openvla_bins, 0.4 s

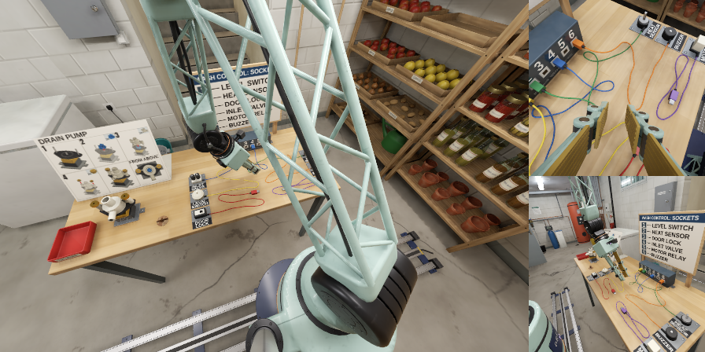R -54 -41 819, 36 25 90, 65 62 -44, 33. Camera 745, 0 -59 -81

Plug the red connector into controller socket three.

113 157 107 128 162 175 48
